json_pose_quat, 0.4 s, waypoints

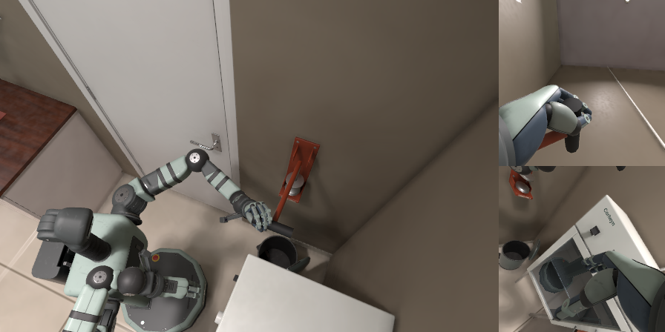R 336 -94 1250, 0 0 -100, 100 0 0, 81, tips 13 -10 103, 18 89 104, 3 90 105, -11 90 102. L 568 56 1418, 35 -89 30, -13 -37 -92, 0, tips 12 -36 101, 17 -41 103, 2 -40 104, -10 -56 102. Camera 549 -208 2261, -3 48 -88, 100 6 0
{"right": {"position": [0.336, -0.094, 1.250], "rotation": [0.001, -0.707, -0.707, 0.000], "gripper": 0.081, "thumb": [0.013, -0.010, 0.103], "index": [0.018, 0.089, 0.104], "middle": [0.003, 0.090, 0.105], "ring": [-0.011, 0.090, 0.102]}, "left": {"position": [0.568, 0.056, 1.418], "rotation": [0.048, -0.183, 0.561, -0.806], "gripper": 0.000, "thumb": [0.012, -0.036, 0.101], "index": [0.017, -0.041, 0.103], "middle": [0.002, -0.040, 0.104], "ring": [-0.010, -0.056, 0.102]}}

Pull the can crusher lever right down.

{"right": {"position": [0.336, -0.092, 1.250], "rotation": [0.000, -0.707, -0.707, 0.000]}, "left": {"position": [0.590, 0.117, 1.502], "rotation": [0.000, -0.229, 0.457, -0.859], "thumb": [0.017, -0.059, 0.089], "index": [0.017, -0.028, 0.096], "middle": [0.004, -0.032, 0.099], "ring": [-0.010, -0.053, 0.101]}}
